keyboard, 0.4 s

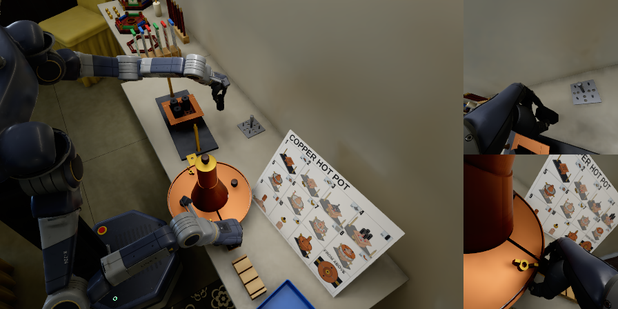R -17 912 379, 2 100 1, 91 -2 41, 37, tips 15 11 124, 15 83 126, 7 43 74, -10 40 66, -22 39 60. L -51 795 912, -1 100 1, -53 1 -85, 13, tips 15 -28 124, 16 -67 125, 7 -45 63, -10 -41 56, -22 -41 51. Base. Camera 1741, 0 79 62, 100 1 0

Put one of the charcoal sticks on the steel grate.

R> x1 L> d79 f9 s6 q3 x13 ring -1 -3 -1
